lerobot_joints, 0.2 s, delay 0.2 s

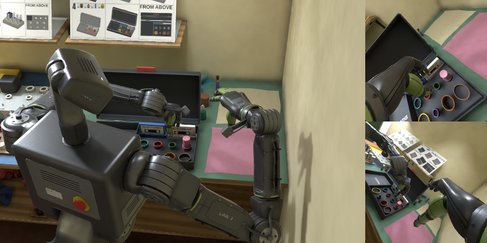R joints 21 48 23 126 98 -80 -14, 391 -246 1111, 34 44 -83, 51 66 55, 96, tips 15 -12 123, 21 106 124, 4 106 125, -13 107 122, -28 104 102. L joints 81 13 -89 104 42 -94 94, 479 -29 919, 3 -1 -100, -100 -9 -3, 39, tips 15 -20 124, 21 -74 125, 4 -73 125, -12 -74 122, -28 -76 109. Torso joints 401. Base. Camera -602 -618 1953, 69 35 -63, 43 -90 -4
{"right_j1.pos": 20.6, "right_j2.pos": 48.1, "right_j3.pos": 22.6, "right_j4.pos": 126.3, "right_j5.pos": 98.1, "right_j6.pos": -80.5, "right_j7.pos": -14.1, "right_grip.pos": 100, "right_thumb_x.pos": 14.9, "right_thumb_y.pos": -12.0, "right_thumb_z.pos": 123.1, "right_index_x.pos": 21.1, "right_index_y.pos": 105.6, "right_index_z.pos": 124.2, "right_middle_x.pos": 3.9, "right_middle_y.pos": 106.3, "right_middle_z.pos": 125.3, "right_ring_x.pos": -12.5, "right_ring_y.pos": 106.7, "right_ring_z.pos": 121.6, "right_little_x.pos": -28.2, "right_little_y.pos": 104.4, "right_little_z.pos": 102.2, "left_j1.pos": 80.5, "left_j2.pos": 13.4, "left_j3.pos": -88.7, "left_j4.pos": 104.1, "left_j5.pos": 42.2, "left_j6.pos": -94.0, "left_j7.pos": 93.9, "left_grip.pos": 40, "left_thumb_x.pos": 14.8, "left_thumb_y.pos": -19.9, "left_thumb_z.pos": 124.3, "left_index_x.pos": 21.2, "left_index_y.pos": -73.7, "left_index_z.pos": 125.3, "left_middle_x.pos": 3.7, "left_middle_y.pos": -73.3, "left_middle_z.pos": 124.8, "left_ring_x.pos": -12.4, "left_ring_y.pos": -74.0, "left_ring_z.pos": 121.9, "left_little_x.pos": -28.0, "left_little_y.pos": -75.9, "left_little_z.pos": 109.4, "t1.pos": 401.2, "forward.pos": 0.0, "left.pos": 0.0, "turn_left.pos": 0.0}

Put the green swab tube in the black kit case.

{"right_j1.pos": 20.5, "right_j2.pos": 48.0, "right_j3.pos": 22.7, "right_j4.pos": 126.3, "right_j5.pos": 98.1, "right_j6.pos": -80.5, "right_j7.pos": -14.2, "right_grip.pos": 100, "right_thumb_x.pos": 14.9, "right_thumb_y.pos": -12.0, "right_thumb_z.pos": 123.1, "right_index_x.pos": 21.1, "right_index_y.pos": 105.6, "right_index_z.pos": 124.3, "right_middle_x.pos": 3.9, "right_middle_y.pos": 106.3, "right_middle_z.pos": 125.3, "right_ring_x.pos": -12.6, "right_ring_y.pos": 106.7, "right_ring_z.pos": 121.6, "right_little_x.pos": -28.2, "right_little_y.pos": 104.3, "right_little_z.pos": 102.2, "left_j1.pos": 82.3, "left_j2.pos": 27.2, "left_j3.pos": -85.9, "left_j4.pos": 116.5, "left_j5.pos": 47.1, "left_j6.pos": -95.1, "left_j7.pos": 91.1, "left_grip.pos": 40, "left_thumb_x.pos": 14.6, "left_thumb_y.pos": -20.0, "left_thumb_z.pos": 124.3, "left_index_x.pos": 21.2, "left_index_y.pos": -74.4, "left_index_z.pos": 125.3, "left_middle_x.pos": 3.7, "left_middle_y.pos": -73.7, "left_middle_z.pos": 124.9, "left_ring_x.pos": -12.4, "left_ring_y.pos": -73.3, "left_ring_z.pos": 121.9, "left_little_x.pos": -28.0, "left_little_y.pos": -75.2, "left_little_z.pos": 109.4, "t1.pos": 401.3, "forward.pos": 0.0, "left.pos": -0.1, "turn_left.pos": 0.0}
